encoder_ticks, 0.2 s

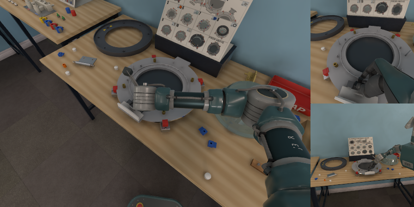R joints 70 16 -96 104 31 -77 145, 510 140 894, 12 58 -81, 80 -53 -26, 0, tips 15 35 124, 16 56 126, 7 45 63, -10 42 56, -22 41 51. Torso joints 730. Base. Camera 125 8 1440, 56 7 -82, 13 -99 0
2840,2236,960,3232,2404,1172,3696,0,15,35,124,16,56,126,7,45,63,-10,42,56,-22,41,51,730,0,0,2048

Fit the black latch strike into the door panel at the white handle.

2838,2237,959,3232,2402,1173,3696,0,16,43,122,17,47,123,6,44,64,-11,42,56,-21,41,51,730,0,0,2048
